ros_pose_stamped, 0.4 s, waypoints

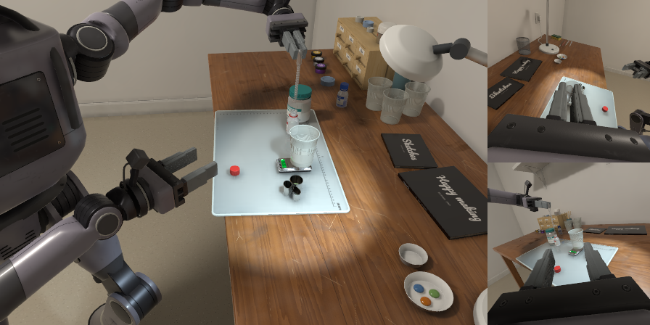R 349 257 149, 14 99 1, 99 -14 -1, 52. L 307 652 236, 77 -56 -30, -59 -80 -1, 12. Camera 791 -167 606, -50 63 -60, 78 62 0
right_pose: {position: {x: 0.3489, y: 0.2574, z: 0.1487}, orientation: {x: -0.534, y: -0.460, z: -0.535, w: 0.467}}
right_gripper: {position: 0.0516}
left_pose: {position: {x: 0.3072, y: 0.6522, z: 0.2359}, orientation: {x: 0.764, y: -0.254, z: 0.564, w: 0.182}}
left_gripper: {position: 0.0120}

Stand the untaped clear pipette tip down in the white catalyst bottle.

right_pose: {position: {x: 0.3489, y: 0.2574, z: 0.1487}, orientation: {x: -0.534, y: -0.459, z: -0.535, w: 0.467}}
left_pose: {position: {x: 0.3050, y: 0.6569, z: 0.2022}, orientation: {x: 0.759, y: -0.244, z: 0.574, w: 0.185}}
left_gripper: {position: 0.0116}
